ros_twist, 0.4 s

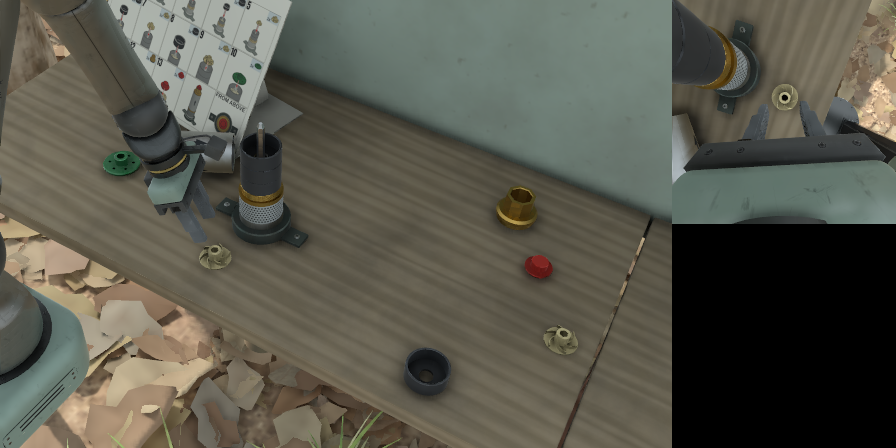R 376 -102 77, 13 -32 -94, -92 -38 0, 44. Base. Camera -306 -671 967, 63 31 -71, 50 -87 6

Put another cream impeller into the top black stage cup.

twist: {linear: {x: 0.016, y: -0.038, z: -0.116}, angular: {x: 0.00, y: 0.00, z: 0.02}}
gripper: {position: 0.044}
cmd_vel: {linear: {x: 0.000, y: 0.000}, angular: {z: 0.000}}
